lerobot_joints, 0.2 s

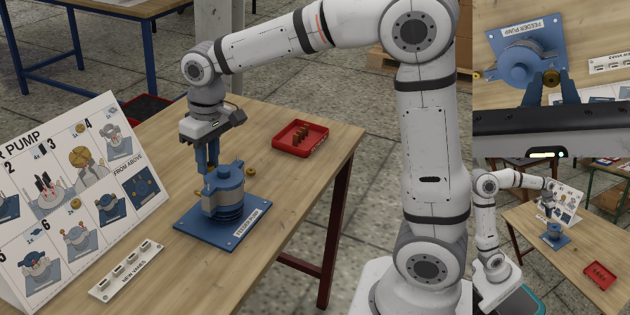R joints 0 9 106 0 65 -168, 513 -3 185, 0 0 -100, 22 98 0, 24. Torso joints 414. Camera 113 694 725, 36 -76 -55, -90 -44 0
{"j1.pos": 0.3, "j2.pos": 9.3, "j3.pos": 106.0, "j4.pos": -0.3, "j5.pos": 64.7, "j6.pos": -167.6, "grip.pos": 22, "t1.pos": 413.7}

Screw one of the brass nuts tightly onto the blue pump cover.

{"j1.pos": 0.2, "j2.pos": 10.3, "j3.pos": 108.0, "j4.pos": -0.3, "j5.pos": 61.8, "j6.pos": -167.4, "grip.pos": 0, "t1.pos": 413.7}
